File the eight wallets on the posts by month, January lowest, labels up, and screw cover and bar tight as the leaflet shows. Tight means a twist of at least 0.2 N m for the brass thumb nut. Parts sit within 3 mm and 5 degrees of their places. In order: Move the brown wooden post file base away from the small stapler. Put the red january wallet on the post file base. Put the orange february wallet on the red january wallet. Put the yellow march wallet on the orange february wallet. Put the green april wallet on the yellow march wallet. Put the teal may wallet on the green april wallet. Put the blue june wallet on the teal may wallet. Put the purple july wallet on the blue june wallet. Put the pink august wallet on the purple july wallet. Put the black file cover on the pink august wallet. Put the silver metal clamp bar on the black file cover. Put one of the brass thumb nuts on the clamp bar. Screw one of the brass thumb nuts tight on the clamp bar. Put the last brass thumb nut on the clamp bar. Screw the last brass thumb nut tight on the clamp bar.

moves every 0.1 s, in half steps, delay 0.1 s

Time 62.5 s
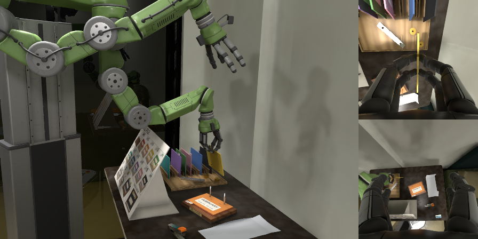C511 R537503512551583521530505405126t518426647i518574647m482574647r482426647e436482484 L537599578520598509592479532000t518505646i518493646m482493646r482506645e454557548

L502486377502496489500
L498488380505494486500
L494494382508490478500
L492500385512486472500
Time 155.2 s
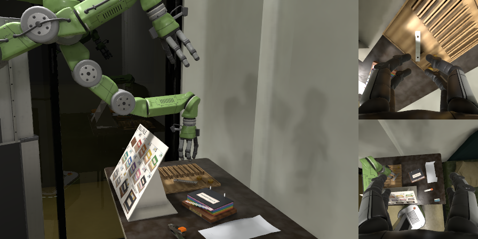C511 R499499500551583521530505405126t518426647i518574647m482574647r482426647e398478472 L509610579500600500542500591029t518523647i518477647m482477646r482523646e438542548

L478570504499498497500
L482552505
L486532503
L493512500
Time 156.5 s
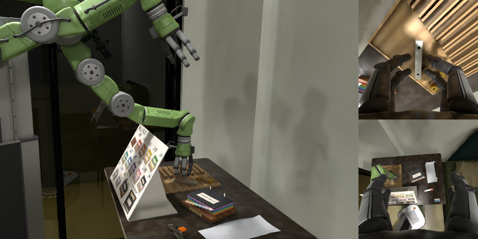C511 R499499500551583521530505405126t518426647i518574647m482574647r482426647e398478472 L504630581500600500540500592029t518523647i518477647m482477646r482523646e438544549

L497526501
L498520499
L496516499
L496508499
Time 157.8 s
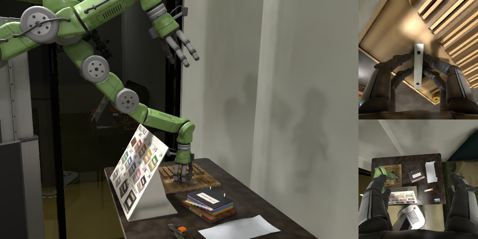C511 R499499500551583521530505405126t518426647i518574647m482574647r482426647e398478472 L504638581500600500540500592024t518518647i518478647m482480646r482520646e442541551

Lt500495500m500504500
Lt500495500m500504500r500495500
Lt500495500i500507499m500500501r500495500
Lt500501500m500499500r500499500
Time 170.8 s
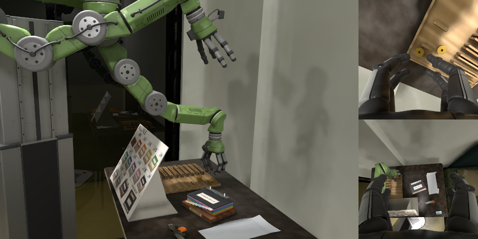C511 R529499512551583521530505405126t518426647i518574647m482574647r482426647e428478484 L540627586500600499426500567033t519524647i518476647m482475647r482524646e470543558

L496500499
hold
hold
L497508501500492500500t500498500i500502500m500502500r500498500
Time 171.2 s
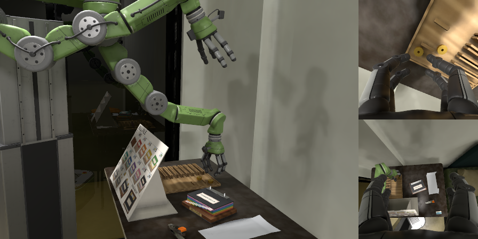C511 R529499512551583521530505405126t518426647i518574647m482574647r482426647e428478484 L540628586500600500426500567033t519524647i518476647m482475647r482524646e470543559

L496518502500482500500t500497499i500505499m500505499r500496499
L494526501500478500500t500499500i500501500m500502500r500499500
L494534501500478500500
L496530502r500501501
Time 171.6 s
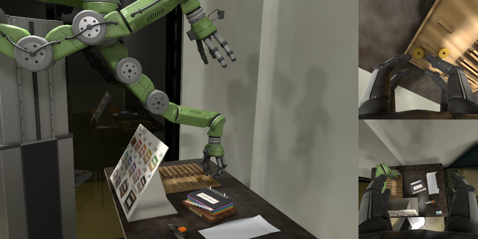C511 R529499512551583521530505405126t518426647i518574647m482574647r482426647e428478484 L539633586499600500418500557028t519523646i518478646m482478646r482522646e473541560

L496522499501496498500t500498500i500502500m500502500r500499500
L496510499t500495500i500505500m500505500r500496500
L494506498500500500500t500496500
Lt500496500i500504500m500504500r500496500
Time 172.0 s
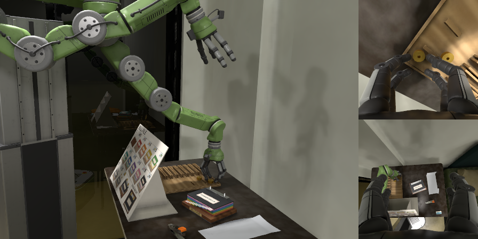C511 R529499512551583521530505405126t518426647i518574647m482574647r482426647e428478484 L539637587500600500416500554027t519522646i518479646m482479646r482522646e475540561

Lt500495500i500499500r500496500
Li500499500
Lt500497500i500501500r500501500
L497506498t500499499i500505499m500503499r500498499
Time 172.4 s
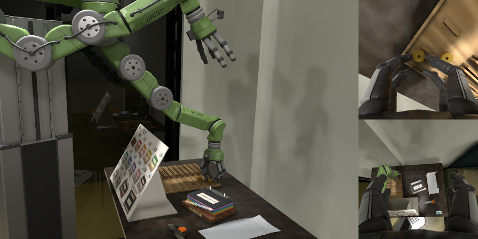C511 R529499512551583521530505405126t518426647i518574647m482574647r482426647e428478484 L539637587499600500416499554024t519520647i518481647m482483646r482517646e476539561

Lt500501499i500504499m500501500r500500499
Lt500502500i500499500m500495501r500503501
Lt500502500i500496500m500492501r500506501
Lt500503500i500495500m500491501r500506501
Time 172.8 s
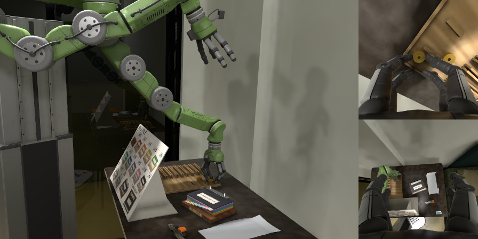C511 R529499512551583521530505405126t518426647i518574647m482574647r482426647e428478484 L540637587500600500416500554023t519521646i518481647m482486645r482517646e476539561

L494500498m500491502
Li500498500m500491502
L491500499t499503501
Lm500499500
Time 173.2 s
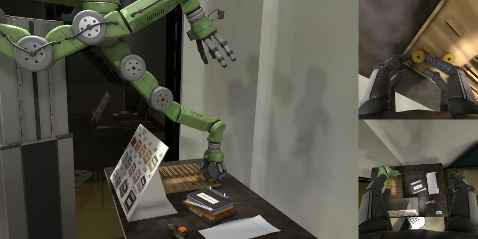C511 R529499512551583521530505405126t518426647i518574647m482574647r482426647e428478484 L540638587500600500416500554029t519521646i518477647m482477647r482523647e476539561

Lt500498501i500505500m500506500r500495500
Lt501497501m500506500
L493498500t501497501i500505500m500506500r500495500
Lt501500500i500502499m500502499r500499499
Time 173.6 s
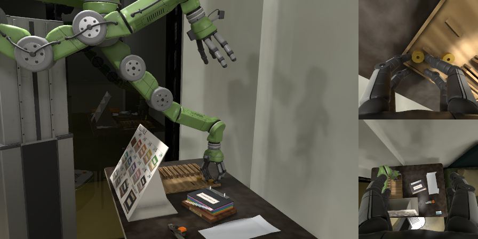C511 R529499512551583521530505405126t518426647i518574647m482574647r482426647e428478484 L539638587500600500416500554024t518519646i518479647m482478647r482520647e475539561

Lt500497498i500509497m500508497r500494497
Lt500492497i500515495m500514495r500488496
Lt500490496i500517494m500517494r500486495
Lt500489496i500515494m500515494
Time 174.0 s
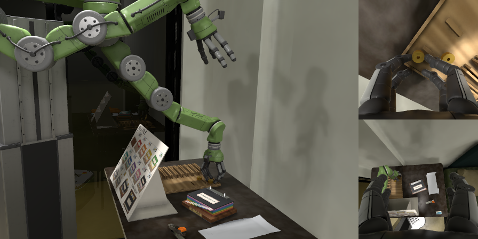C511 R530499512551583521530505405126t518426647i518574647m482574647r482426647e428478484 L539638587500600500416500554021t518518646i518482646m482481646r482513644e475539561

Lm500511496
Lt500489496i500515494m500506498
hold
hold
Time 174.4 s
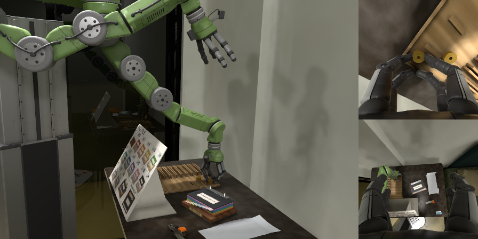C511 R530499512551583521530505405126t518426647i518574647m482574647r482426647e428478484 L539638587500600500416500554020t518518646i518482646m482487644r482504641e475539561

L494492498
L494484498
L495468494500498500500
L496454488501496498500t500491497i500511496m500504498r500503501
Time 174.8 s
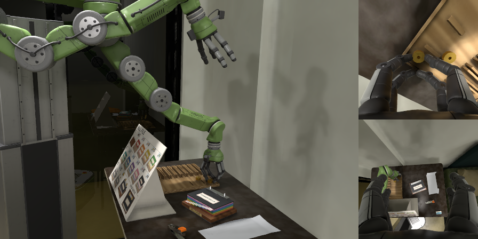C511 R530499512551583521530505405126t518426647i518574647m482574647r482426647e428478484 L539636587499600500416499554020t518518646i518482646m482490644r482504641e473542560

L500438476500492500500t500493497i500509497m500501499r500505502
L501428460500488500500t500491497i501511496m500502499r500503501
L505428440500482500500t500490496i501513495m500503499r500499500
L503438422499476502500t500489496i501515494m500504498r500496498
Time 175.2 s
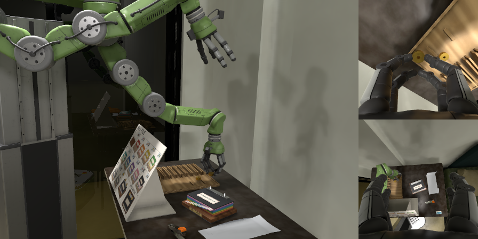C511 R529499512551583521530505405126t518426647i518574647m482574647r482426647e428478484 L539625582500600500413500549021t518518646i518482646m482491643r482507642e468545556

L506454407499472502500t500488496i501517494m500505498r500495498
L505472394500468500500i501516494
L506486385500466500500
L506494385499466502500
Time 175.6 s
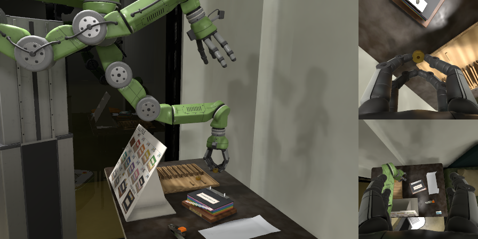C511 R529499512551584521530505405126t518426647i518574647m482574647r482426647e428478484 L540616562500600501405500530020t518518646i518482646m482493642r482506642e464548548

L505500390497468501500t500489496m500503499r500497499
L504504399498472499500i501515495r500498500
L503508417498480499500t500490497i501514496m500502500
L501508438498486499500
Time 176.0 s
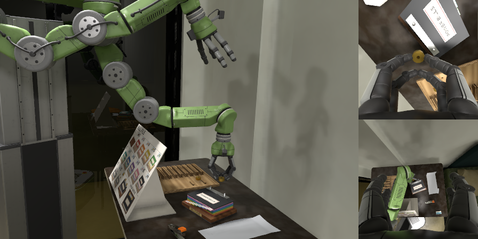C511 R529499512551583521530505405126t518426647i518574647m482574647r482426647e428478484 L542616539499600501400499507020t518518646i518482646m482493642r482506642e465548539

L500506461498492499500t500491497i501514496m500501500r500499500
L499504477t500493498i501511497m500498501r500502501
Lt500497499i501506498m500493502r500507502
L497498498i501506498
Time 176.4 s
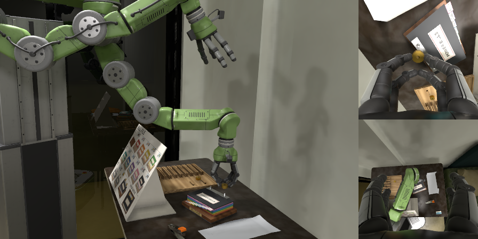C511 R529499512551583521530505405126t518426647i518574647m482574647r482426647e428478484 L543618529500600500400500500020t518517646i518481647m482492643r482507643e466548536

Li501506498
Li502506498r500502501
Li502506498
L497500498500494500500i502506498
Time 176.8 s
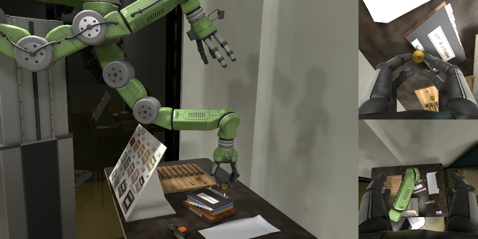C511 R529499512551583521530505405126t518426647i518574647m482574647r482426647e428478484 L543618529500600500400500500021t518518647i518481647m482486645r482513645e466548536

L495502494500486500500t500495498i502506498r500499500
L494504488500476500500i502506498m500501500
L492506487500470500500i502506498
L494506488498474499500i502507498
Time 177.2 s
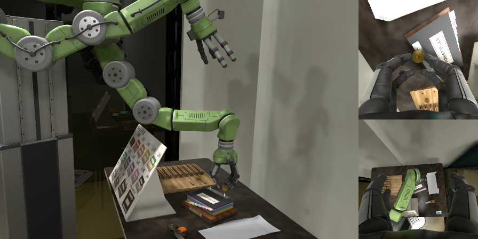C511 R529499512551583521530505405126t518426647i518574647m482574647r482426647e428478484 L542619527499600500401499487021t518518646i518481647m482486645r482512645e466548535

L494506491498482499500i502507498
L495506497i502507498
L496506499501498498500i502507498
L497508501t500496499i502507498
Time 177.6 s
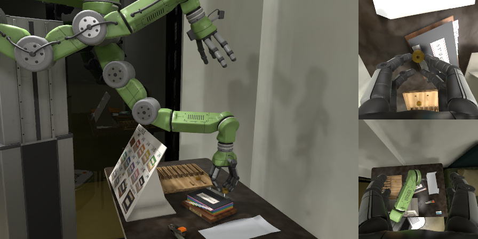C511 R529499512551583521530505405126t518426647i518574647m482574647r482426647e428478484 L542621526500600500403500476021t518518646i518481647m482487645r482512645e465548535

L497510501i502507498
L498508499i502507498
L497506501i502506498
Li502505498m500499500
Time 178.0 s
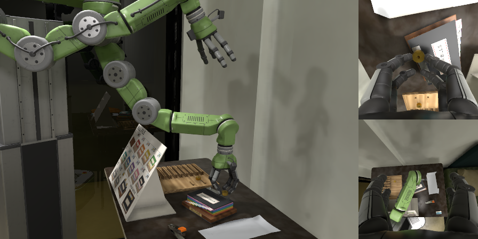C511 R529499512551583521530505405126t518426647i518574647m482574647r482426647e428478484 L542623526500600500403500476021t518519647i518481647m482487645r482512645e465548535

L497500501i502505498
Lt500494498i502506498m500501500r500499500
Lt500495498i502506498m500501500r500500499
L497500501500504500500t500493498i502508498m500503499r500498499
L502498501500524500500t500493497i502509497m500503499r500497499
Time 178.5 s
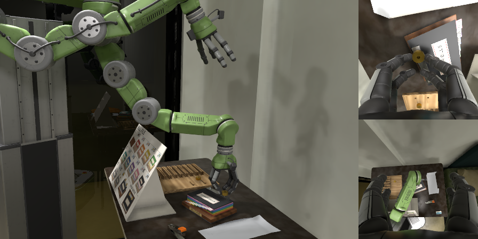C511 R529499512551583521530505405126t518426647i518574647m482574647r482426647e428478484 L542624526500600500403500477021t518518646i518481646m482487645r482512644e466548535

L506498502500550500500t500491497i502511496m500505498r500495498
L513500499500582500500t500493497i503510497m500502499r500498499
L517498497500606500500t500492497i503511496m500502499r500498499
L516498494501618498500i503512496m500502499
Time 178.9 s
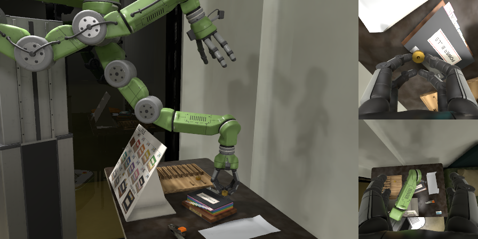C511 R529499512551583521530505405126t518426647i518574647m482574647r482426647e428478484 L544624526500600500403500523021t519518646i518482646m482491643r482508643e468547535

L515498489501620498500t499490497i503513496m500503499r500497499
L510498485500620500500i503514495
L507498483500620500500i503513495
L504498481500620500500t500491497i503513496m500501500
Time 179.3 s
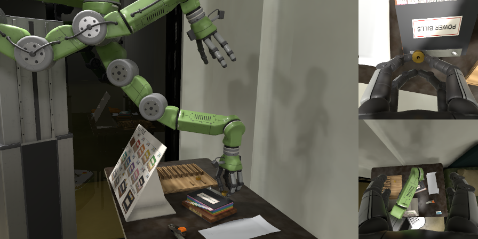C511 R529499512551583521530505405126t518426647i518574647m482574647r482426647e428478484 L547624523500600500456500590020t518518646i518481646m482493643r482507643e472544534

L501498481500620500500t500492497i503512496m500500501r500500501
L496498481499620497500i503511497m500499501r500501501
L491498482499620497500t500493498i503510497
L487498484500620500500t500494498i503509497m500498500r500502500
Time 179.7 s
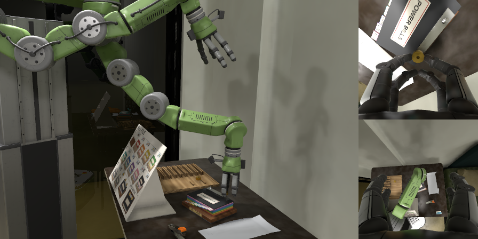C511 R529499512551583521530505405126t518426647i518574647m482574647r482426647e428478484 L548624519500600500542500591020t518517646i518481647m482492644r482507643e473542532

L483500486500620500500t500495498i503509497m500497500
L481500489500618500500i503508498m500497501r500503501
L477500494500620500500i503509498
L477498499500620500500t500493498i503512497m500501500r500499500
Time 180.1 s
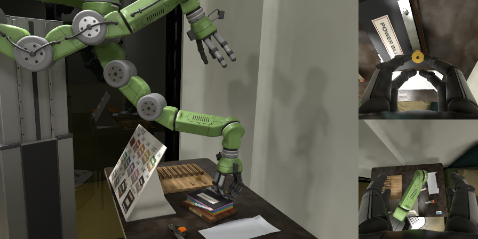C511 R529499512551583521530505405126t518426647i518574647m482574647r482426647e428478484 L544624516500600500597500525021t518517646i518480647m482489644r482510644e471543531

L478498504500620500500i503513496m500503499r500497499
L478500507500620500500i503513496
L480500511498620499500i503512496e481512506
L484500516498620499500t500494498i503510497m500499500r500501500e484512509
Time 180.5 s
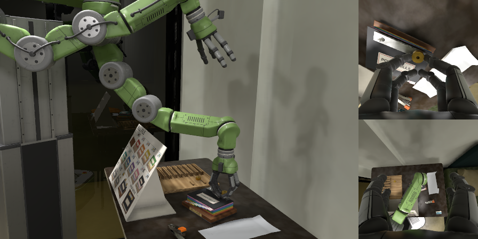C511 R529499512551583521530505405126t518426647i518574647m482574647r482426647e428478484 L540624516500600500580500440021t518517646i518481647m482491644r482508643e466545531

L488500518500620500500t500495498i503509497m500498501r500502501e490506508
L491500520500620500500i503508497m500497501r500503501e495502507
L495500521500620500500i503508498r500503501
L501500520500620500500i503508497r500501500
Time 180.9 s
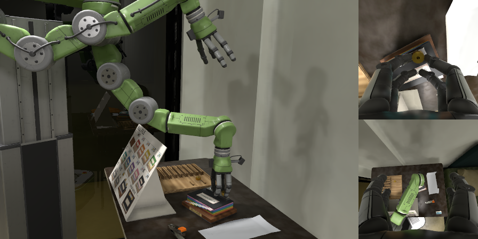C511 R529499512551583521530505405126t518426647i518574647m482574647r482426647e428478484 L538624520500600500503500400021t518518646i518481646m482489644r482509644e463547533

L504500519500616500500t500495499i502507498m500501500
L506498516500598500500t500499500i501502500m500501500r500499500
L506498512500574500500t500501500i500499500m500500499
L503500507500540500500t500501500i500499500m500498500r500501500
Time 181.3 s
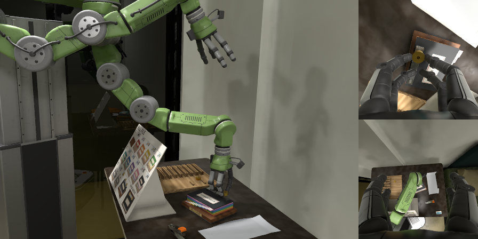C511 R529499512551583521530505405126t518426647i518574647m482574647r482426647e428478484 L539624524500600500432500426022t518519647i518481647m482489644r482510644e464547534

Lt500502500i500498500m500497500r500503500
Lt500502500i500497500m500496501r500504500
Lt500504499i500496500m500496500r500505500
Li500498499r500503500
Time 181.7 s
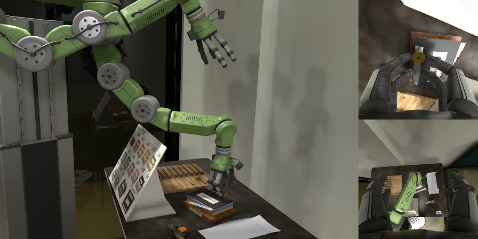C511 R530499512551583521530505405126t518426647i518574647m482574647r482426647e428478484 L540624524500600500424500434027t518521647i518478647m482486644r482513644e464546535

Lt500501500i500499500m500494501r500507501
L497494498500496500500m500493502r500507502
L496480495500476500500r500507502
L496470492501450498500t500498500i500502500m500500501r500500501
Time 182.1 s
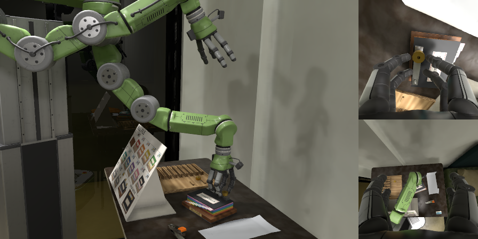C511 R529499512551583521530505405126t518426647i518574647m482574647r482426647e428478484 L540624524500600500427500432031t518523646i518476647m482480646r482520645e464546535

L494476488501418498500t500495500i500505500m500503501r500497501
L491490484500392500500i500505500
L494496481499382502500t500496500i500505500m500504500r500496500
L498498482500380500500i500502500m500501500r500499500
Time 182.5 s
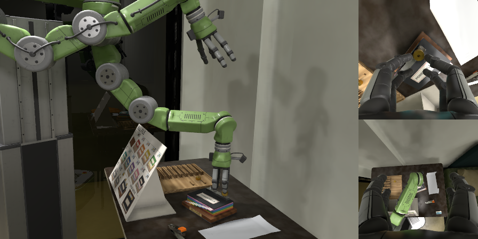C511 R529499512551583521530505405126t518426647i518574647m482574647r482426647e428478484 L539620521500600500484500401022t518519646i518481647m482482647r482518647e463547534

L501500484500380500500t500494498i500508497m500509497r500491497
L506498485500380500500t500498500i500502500m500502500r500498500
L507496486500380500500t500497499i500506498m500506498r500494498
L509496487500380500500t500492497i500513495m500512495r500488495
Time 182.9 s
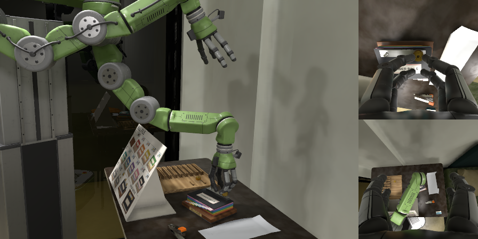C511 R530499512551583521530505405126t518426647i518574647m482574647r482426647e428478484 L540620518500600500567500425013t518515646i518486646m482487646r482513645e464547532

L513498492500380500500t501500500i500501500m500501500r500499500
L515498496500380500500t500497499i500504499m500504499r500496499
L514498500501380498500t500505503i500492504m500492504r500508504
L514498505501380498500
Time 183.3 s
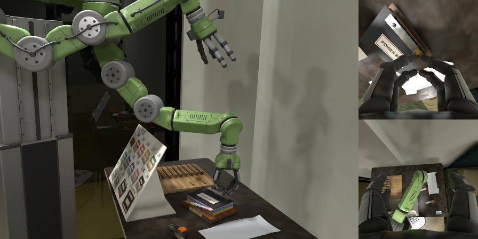C511 R529499512551583521530505405126t518426647i518574647m482574647r482426647e428478484 L543620516499600500600501504004t519511645i518491644m482492644r482508644e468545531

L514496507500380500500m500494502r500506502
L512496511498380499500
L507498515500380500500r500501500
L506496516500378500500
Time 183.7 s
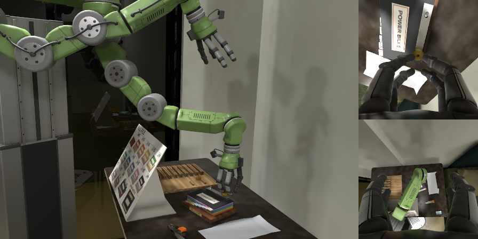C511 R529499512551583521530505405126t518426647i518574647m482574647r482426647e428478484 L547620518500600500559500581013t518515647i518486647m482485647r482514646e471544531

L502496518500380500500
L498496518501380498500
L493498517501380498500
L489498516500380500500
